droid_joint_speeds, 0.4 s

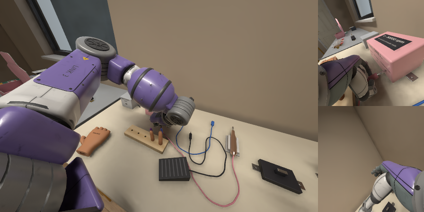R joints 128 68 -35 139 -103 88 -52, 433 -163 410, 53 73 -43, 81 -59 0, 96, tips 15 -12 123, 21 106 124, 4 106 125, -13 107 122. L joints 144 49 -129 124 -111 99 -1, 464 297 22, 28 5 -96, 17 -99 0, 3, tips 20 -34 106, 21 -57 109, 6 -46 62, -10 -44 56. Torso joints 308. Base. Head 43 36. Camera 181 60 405, 59 55 -58, 68 -73 0

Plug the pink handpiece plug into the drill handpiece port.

[0.00, -0.01, 0.00, 0.00, -0.01, 0.00, 0.00, 0.00, 0.000, 0.000, 0.000, 0.000, 0.000, 0.000, 0.000, 0.000, 0.000, 0.000, 0.000, 0.000, -0.05, -0.05, 0.03, -0.14, 0.06, 0.02, 0.08, 1.00, 0.003, -0.025, -0.018, 0.004, 0.019, -0.015, 0.000, 0.000, 0.000, 0.000, 0.000, 0.000, 0.000, 0.000, 0.000, 0.000, 0.00, 0.00]
